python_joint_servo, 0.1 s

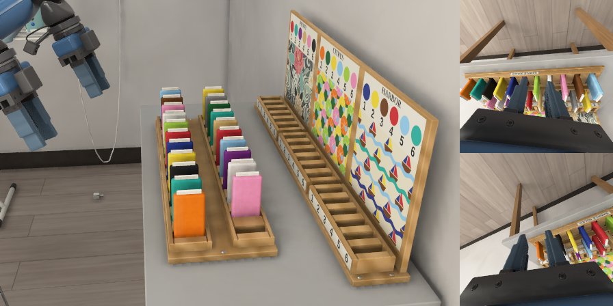R joints -43 -4 127 -17 -103 36, 391 -12 1023, 43 0 -90, 0 100 0, 33. L joints 9 -16 138 4 -97 -8, 390 248 1023, 42 0 -91, 0 100 0, 33. Torso joints 782. Base. Camera 832 -790 1412, -13 89 -44, 99 16 3
right.servo_j([-0.753, -0.065, 2.210, -0.302, -1.803, 0.631])
right.gripper.move(0.033)
left.servo_j([0.153, -0.288, 2.413, 0.064, -1.694, -0.132])
left.gripper.move(0.033)
torso.move(0.782)
base.move(0.000, 0.000, 0.000)

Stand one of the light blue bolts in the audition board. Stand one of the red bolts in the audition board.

right.servo_j([-0.752, -0.060, 2.204, -0.301, -1.804, 0.630])
left.servo_j([0.156, -0.283, 2.407, 0.067, -1.695, -0.134])
base.move(0.021, 0.007, 0.030)
